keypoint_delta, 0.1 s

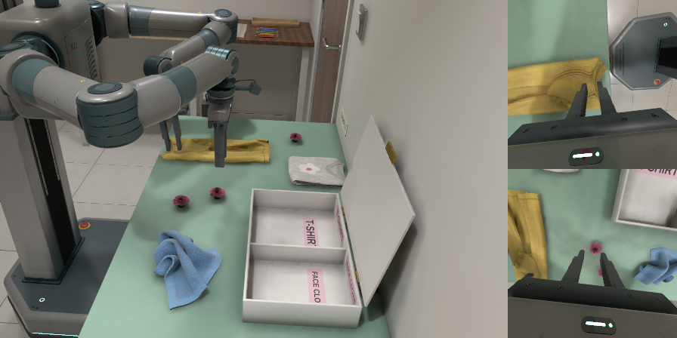R -65 600 995, 0 100 0, -5 0 -100, 39. L -231 707 1235, 11 99 -1, -99 11 1, 24. Base. Camera 723, 2 54 84, 100 -4 0

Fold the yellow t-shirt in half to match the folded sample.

R500500500 L501503500505499500496500500
